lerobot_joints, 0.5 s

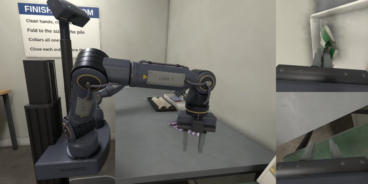R joints 50 26 48 77 -39 85 -72, 469 -421 114, 0 0 -100, 94 -34 0, 38. L joints 12 61 19 33 -25 42 -106, 819 292 76, 70 -13 -70, -69 12 -71, 4. Torso joints 370. Base. Camera 221 -826 401, 15 96 -22, 99 -15 1
{"right_j1.pos": 49.5, "right_j2.pos": 25.9, "right_j3.pos": 47.6, "right_j4.pos": 76.6, "right_j5.pos": -39.1, "right_j6.pos": 84.5, "right_j7.pos": -71.8, "right_grip.pos": 34, "left_j1.pos": 12.2, "left_j2.pos": 61.0, "left_j3.pos": 18.8, "left_j4.pos": 33.3, "left_j5.pos": -24.6, "left_j6.pos": 42.4, "left_j7.pos": -106.5, "left_grip.pos": 4, "t1.pos": 369.9, "forward.pos": 0.0, "left.pos": 0.0, "turn_left.pos": 0.0}

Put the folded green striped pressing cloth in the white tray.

{"right_j1.pos": 49.5, "right_j2.pos": 25.9, "right_j3.pos": 47.6, "right_j4.pos": 76.6, "right_j5.pos": -39.1, "right_j6.pos": 84.5, "right_j7.pos": -71.8, "right_grip.pos": 34, "left_j1.pos": 9.6, "left_j2.pos": 57.4, "left_j3.pos": 11.5, "left_j4.pos": 42.0, "left_j5.pos": -27.5, "left_j6.pos": 44.2, "left_j7.pos": -94.1, "left_grip.pos": 4, "t1.pos": 369.9, "forward.pos": 0.0, "left.pos": 0.1, "turn_left.pos": 0.0}
